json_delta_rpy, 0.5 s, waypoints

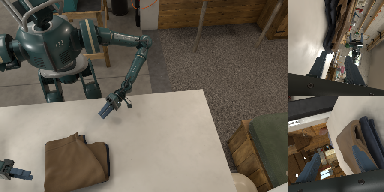R 645 -171 148, 38 87 -31, -13 -28 -95, 70. L 397 178 79, 55 -81 -20, 12 -16 98, 40. Base. Camera 1024 226 1086, -55 17 -82, 29 96 0

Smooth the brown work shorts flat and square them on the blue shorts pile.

{"right": {"position": {"x": 39.2, "y": 58.4, "z": -3.9}, "rotation": {"roll": -0.1, "pitch": -0.5, "yaw": -0.4}}, "left": {"position": {"x": 0.2, "y": 0.2, "z": 0.2}}, "base": {"forward": 0.0, "left": 0.1, "turn_left": 0.0}}
